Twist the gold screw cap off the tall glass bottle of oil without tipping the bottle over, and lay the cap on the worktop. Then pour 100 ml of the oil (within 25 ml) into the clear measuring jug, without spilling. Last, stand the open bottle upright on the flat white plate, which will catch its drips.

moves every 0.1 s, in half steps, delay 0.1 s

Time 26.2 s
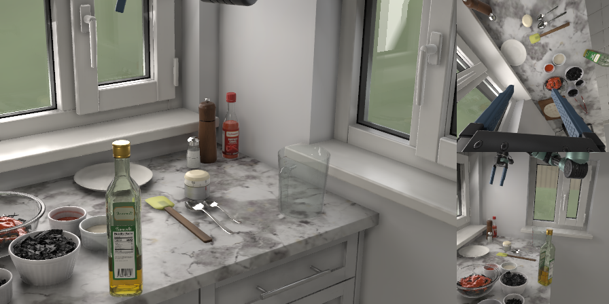C519 R441557658475597501508503400080e526510633

hold
R500504493500496500500
R500508483500490497500
R502518462501480494500
R502530437503468490500
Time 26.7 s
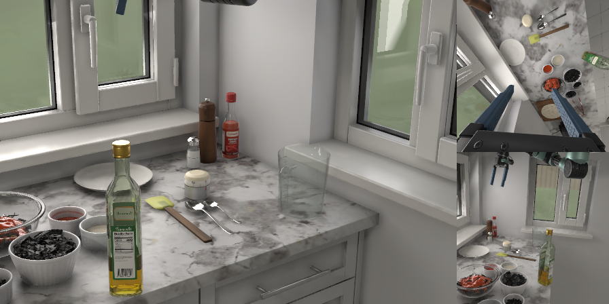C519 R441559653477597500516503401080e527511633

R501538420502458489500
R500542408501450487500
R503546402501444487500
R505546400499442488500e478520514
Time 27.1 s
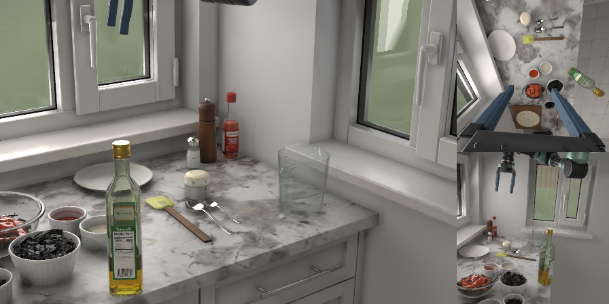C519 R441569634487599495551502414080e524512634

R505544400496440488500e466524517
R505544400493438487500
R505544400490434490500
R506544402489432491500
